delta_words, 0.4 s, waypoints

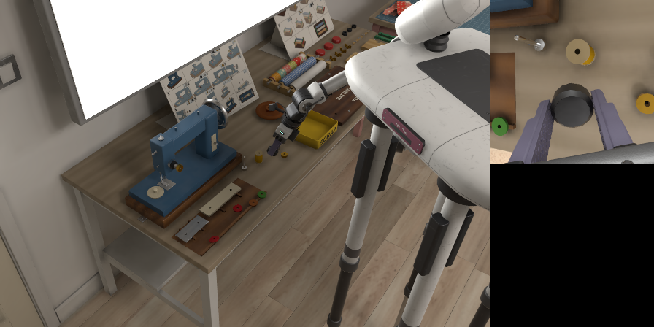R 106 1185 1408, -42 91 -6, 39 24 89, 39. Base. Camera 1266, 0 66 75, 100 0 0

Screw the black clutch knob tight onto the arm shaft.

R up 19 away 14 ccw 22 tipleft 13 close 5
